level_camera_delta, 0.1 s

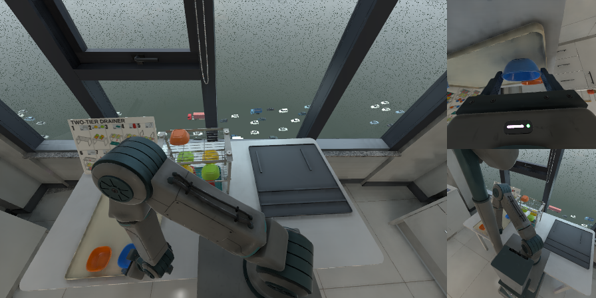R -345 748 116, -69 71 15, -22 0 -98, 81. Base. Camera 790, 0 75 66, 100 0 0

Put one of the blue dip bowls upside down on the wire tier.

R500482501496506500498 B500500500
